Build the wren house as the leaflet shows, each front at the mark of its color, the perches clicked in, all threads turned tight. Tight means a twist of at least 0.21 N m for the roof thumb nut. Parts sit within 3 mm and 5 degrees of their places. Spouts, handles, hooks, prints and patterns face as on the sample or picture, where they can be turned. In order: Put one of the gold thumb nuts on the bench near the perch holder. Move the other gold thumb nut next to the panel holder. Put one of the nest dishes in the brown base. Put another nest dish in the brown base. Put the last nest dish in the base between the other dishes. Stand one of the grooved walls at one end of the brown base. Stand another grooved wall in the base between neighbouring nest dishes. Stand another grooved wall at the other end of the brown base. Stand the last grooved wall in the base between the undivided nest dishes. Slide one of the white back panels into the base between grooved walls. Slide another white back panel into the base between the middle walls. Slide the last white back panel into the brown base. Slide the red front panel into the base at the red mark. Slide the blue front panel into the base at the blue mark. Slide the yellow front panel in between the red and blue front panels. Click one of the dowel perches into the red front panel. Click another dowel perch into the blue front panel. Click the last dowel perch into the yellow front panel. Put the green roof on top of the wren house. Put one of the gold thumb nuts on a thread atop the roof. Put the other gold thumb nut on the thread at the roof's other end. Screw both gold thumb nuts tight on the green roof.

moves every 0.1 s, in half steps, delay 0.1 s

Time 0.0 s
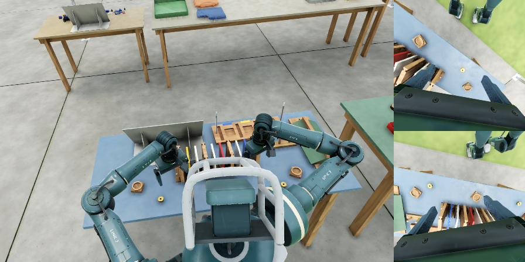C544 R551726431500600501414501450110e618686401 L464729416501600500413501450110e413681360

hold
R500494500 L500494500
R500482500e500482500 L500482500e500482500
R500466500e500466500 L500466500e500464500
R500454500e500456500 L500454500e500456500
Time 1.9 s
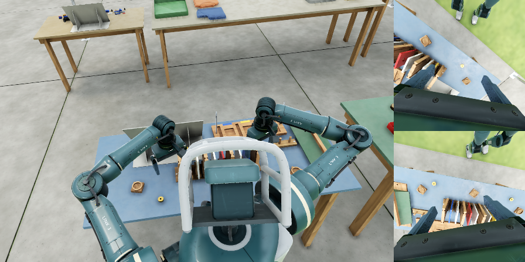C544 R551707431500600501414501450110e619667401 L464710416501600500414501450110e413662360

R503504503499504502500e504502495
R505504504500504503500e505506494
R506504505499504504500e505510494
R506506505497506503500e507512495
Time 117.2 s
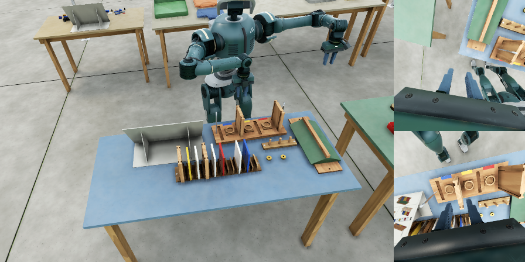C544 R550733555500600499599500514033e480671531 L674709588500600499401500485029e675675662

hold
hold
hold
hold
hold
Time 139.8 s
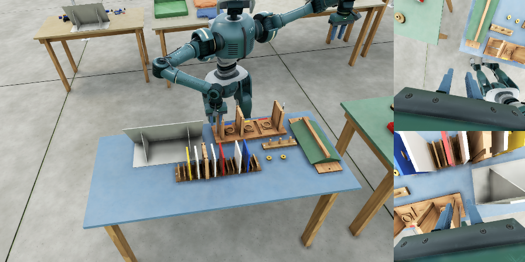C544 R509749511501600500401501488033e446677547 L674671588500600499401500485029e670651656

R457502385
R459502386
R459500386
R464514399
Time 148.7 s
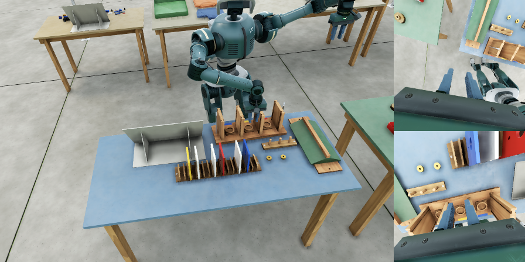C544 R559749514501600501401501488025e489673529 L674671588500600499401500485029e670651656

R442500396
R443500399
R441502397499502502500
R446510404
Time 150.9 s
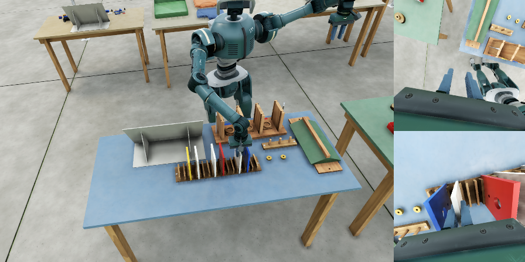C544 R539773480500600500401500489008e491690529 L674671588500600499401500485029e670651656

R500470500
R500440500e484462500
R500408500e479444500
R500388500
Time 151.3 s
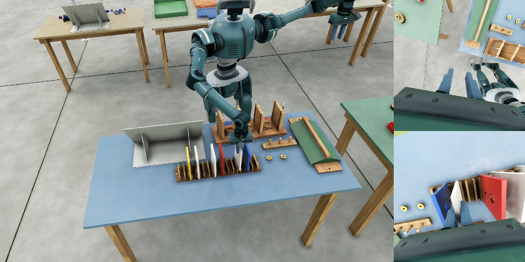C544 R539760480501600500401501489008e487682529 L674672588500600499401500485029e670651656

R500384503
R506392505
R515406516
R526426528500490500500
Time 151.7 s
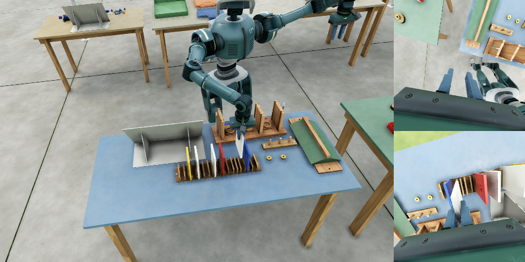C544 R541736482501600500401501489008e484671530 L674671588500600499401500485029e670651656

R535444539500470500500
R546462551500454500500
R558480564500448500500
R565494571502448501500
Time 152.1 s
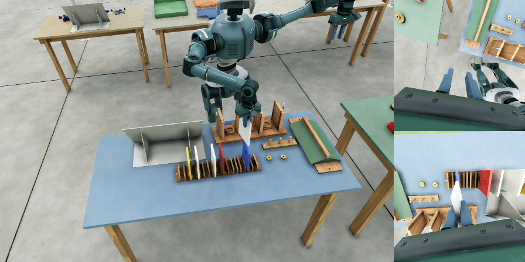C544 R551727493501600500408500460008e486666530 L674671588500600499401500485029e670651656

R568500574503448500500e534490498
R568502574501448498500
R567502575500448500500
R569502576500448500500
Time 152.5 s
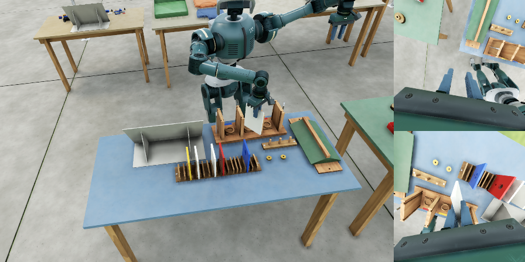C544 R566727509500600500431500427008e494665530 L674671588500600499401500485029e670651656

R567500575500448500500
R568500574501448498500
R569502576503448500500
R567500575500448500500
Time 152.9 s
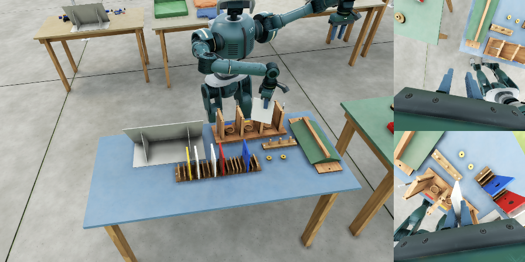C544 R581727526500600501466501406008e507665531 L674671588500600499401500485029e670651656

R567500575500448500500
R565500571500450500500
R558502561500456500500e559500517
R546502551501464498500e549498517
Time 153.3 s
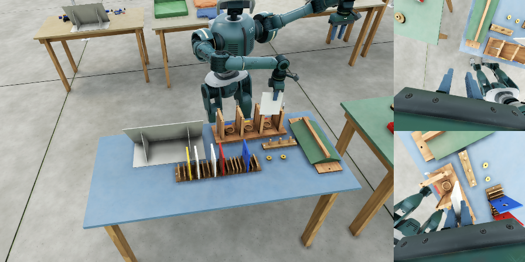C544 R595728541500600500503500400008e521666534 L674671588500600499401500485029e670651656

R529506531501478498500
R514506515500490500500
R503506505
R500504500
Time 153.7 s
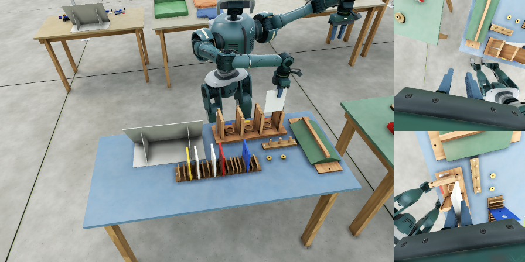C544 R599729546500600500513500401008e526666536 L674671588500600499401500485029e670651656

hold
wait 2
R500502500
R498506499
R498510499
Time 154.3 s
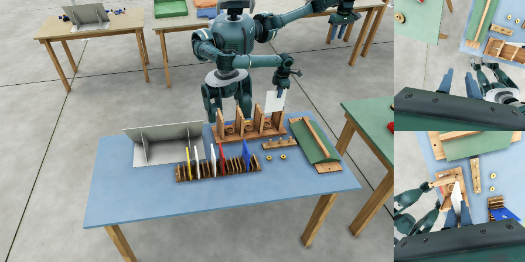C544 R599730546500600500513500401008e526666536 L674671588500600499401500485029e670651656

R498512499
R500512500
R500510500
R500510500
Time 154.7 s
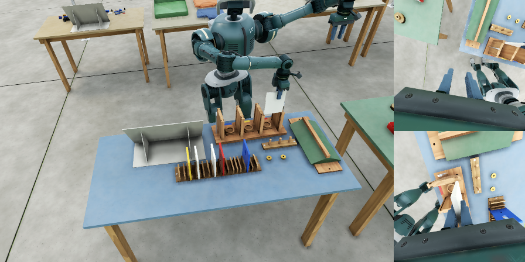C544 R599732546500600500513500401008e526668535 L674671588500600499401500485029e670651656

R500510500
R500510500
R500510500
R500508500
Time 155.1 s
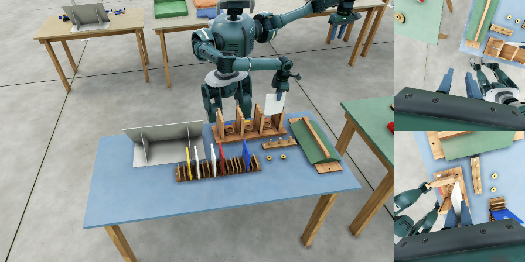C544 R599735545500600500513500401008e526669535 L674671588500600499401500485029e670651656

hold
hold
hold
R500516500
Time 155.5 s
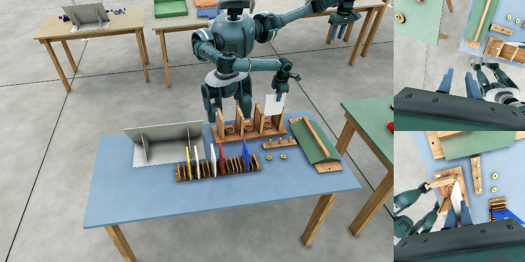C544 R599735545500600500513500401008e526669535 L674671588500600499401500485029e670651656

R500536500
R500560500
R500576500
R500584500
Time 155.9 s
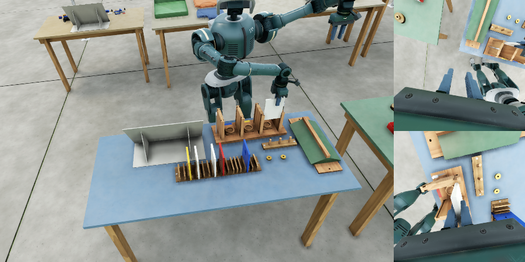C544 R599748545500600500513500401008e527676535 L674671588500600499401500485029e670651656

R500582500
R500576500
R500570500
R499552502
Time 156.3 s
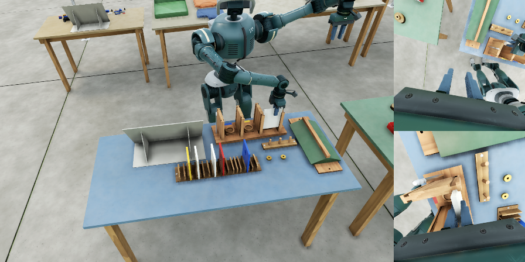C544 R599765545499600500513500401008e529686536 L674671588500600499401500485029e670651656

R500530500
R500516500
R500508500
hold
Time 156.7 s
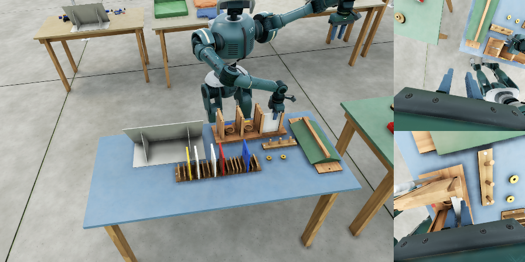C544 R599770545500600500513500401008e530688537 L674671588500600499401500485029e670651656

hold
R500502500500500500514
hold
hold
hold
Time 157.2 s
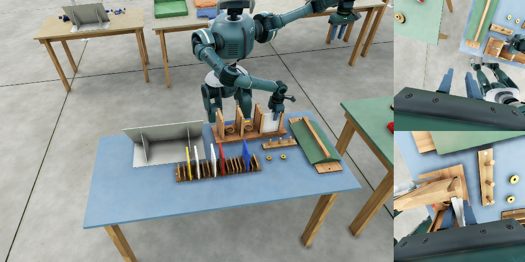C544 R599770545500600500513500401022e530688537 L674671588500600499401500485029e670651656

R500488500
R500470500
R498446499
R495418496
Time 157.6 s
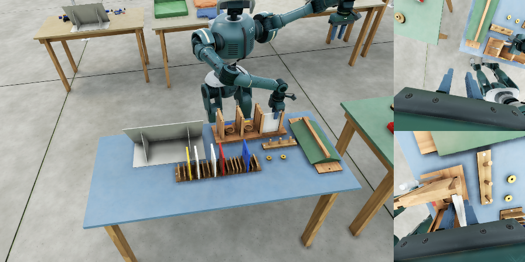C544 R599764545500600500513500401022e529685536 L674671588500600499401500485029e670651656

R482414484500508500504
R457438470500522500500
R433468452500534500500e429468478
R417488437500542500500
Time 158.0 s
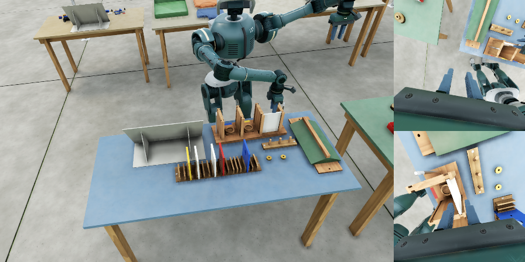C544 R590749539500600500498500400026e518676532 L674671588500600499401500485029e670651656

R411498432502546501500
R408502429502546501500
R406502431500546500500
R406500431500546500500
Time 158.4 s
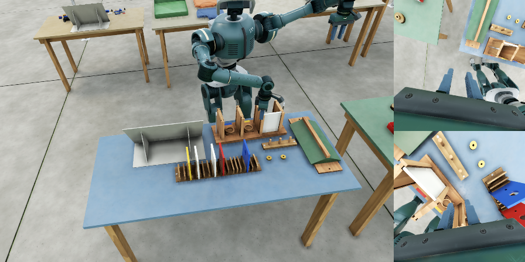C544 R570749524501600500464501407026e498674529 L674671588500600499401500485029e670651656

R406500431500546500500
R406500428500546500500e427494508
R406500428499546502500
R408500429499546502500
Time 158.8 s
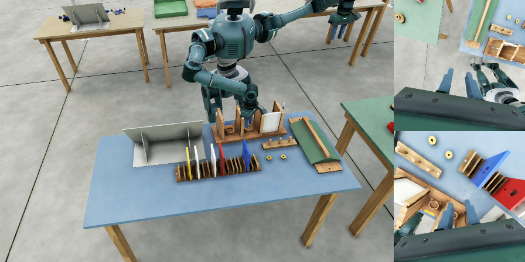C544 R549749508501600500434501425026e481674530 L674671588500600499401500485029e670651656

R408502432500546500500
R408500432500546500500
R405500430500546500500
R408500429500546500500
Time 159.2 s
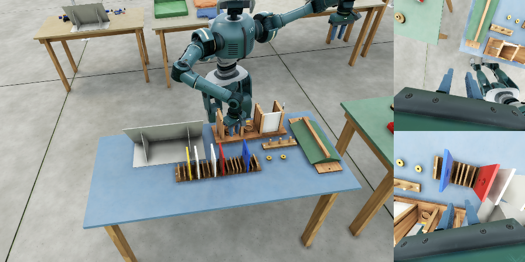C544 R528749493501600500412501453026e468675534 L674671588500600499401500485029e670651656

R411502432499546502500
R412506433499546502500
R428524445500538500500e496508502
R452554463500522500500
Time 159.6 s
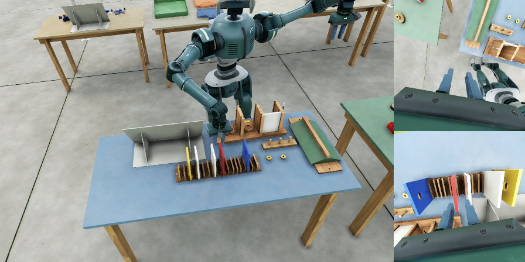C544 R510752479502600500401502485026e464677535 L674671588500600499401500485029e670651656

R475576480499510502500
R491584492
R498572499
R502548501
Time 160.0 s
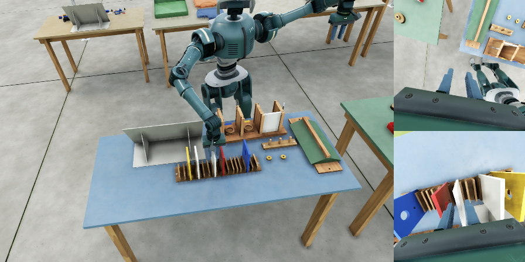C544 R506768476501600500401501490026e468685534 L674671588500600499401500485029e670651656

R502528501
R500514500
R500504500500500500500
hold
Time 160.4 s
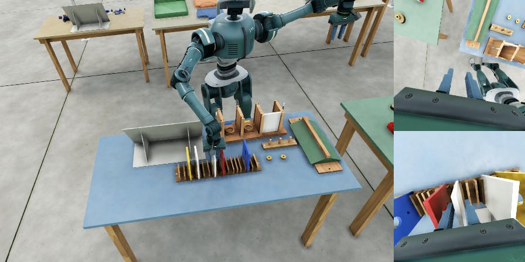C544 R506772476501600500401501490026e469687533 L674671588500600499401500485029e670651656

hold
hold
R500500500500500500474
hold
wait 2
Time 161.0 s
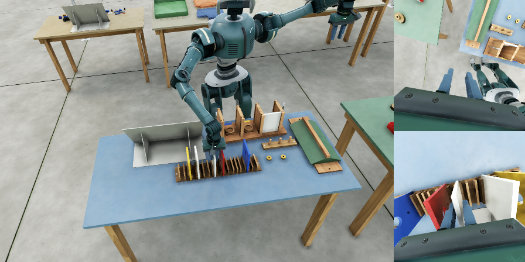C544 R506772476501600500401501490009e469687533 L674671588500600499401500485029e670651656

hold
hold
R500490500
R500472500
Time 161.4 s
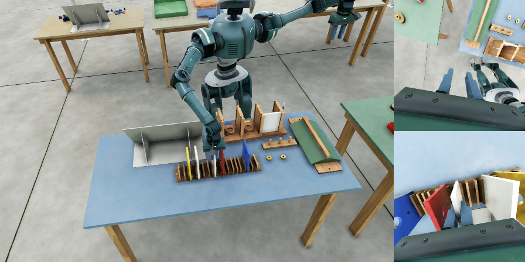C544 R506772476501600500401501490008e469686533 L674671588500600499401500485029e670651656

R500440500
R501406498
R502386501
R502382501
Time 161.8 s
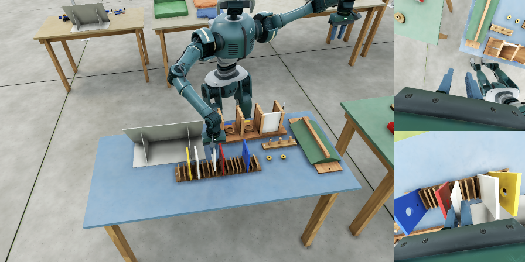C544 R507753476501600499401501489008e464679535 L674671588500600499401500485029e670651656

R508392507e489452509
R515406516
R526424528502490501500
R538442539500470500500
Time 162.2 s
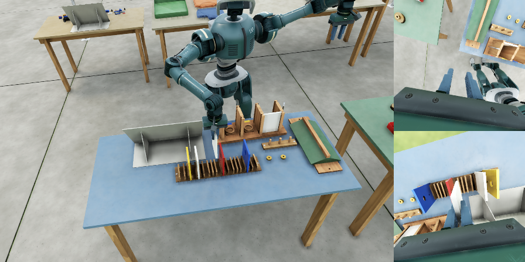C544 R510732480501600500401501486008e462670537 L674671588500600499401500485029e670651656

R550464549500454500500
R559482563502448501500
R568494571501448498500
R573500575501448498500
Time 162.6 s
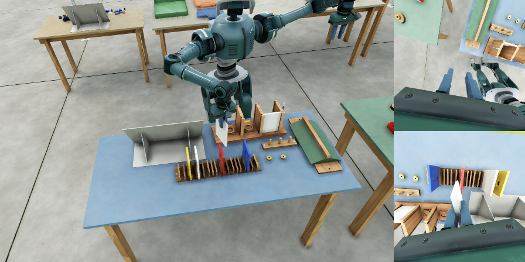C544 R523727493501600500413501451008e462668537 L674671588500600499401500485029e670651656

R571502573500448500500
R573502575500446500500e529488488
R573502575501446498500
R573500575503448500500
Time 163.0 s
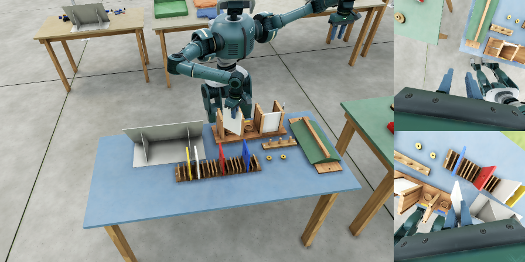C544 R539727510501600500440500420008e468666535 L674671588500600499401500485029e670651656

R571502573502450501500
R571500573500448500500
R571500573501448498500
R573502575501448498500e566490489
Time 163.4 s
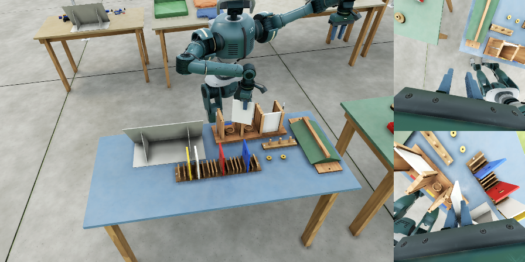C544 R554728526500600500476500403008e480665531 L674671588500600499401500485029e670651656

R568502571500452500500e569488491
R561500564500456500500e563492495
R547502549501464498500
R530506532501478498500
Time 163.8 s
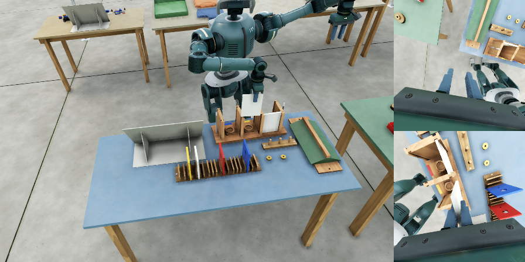C544 R568728540500600500509500400008e494663530 L674672588500600499401500485029e670651656

R514506515500490500500
R505506504
R500504500
R500502500
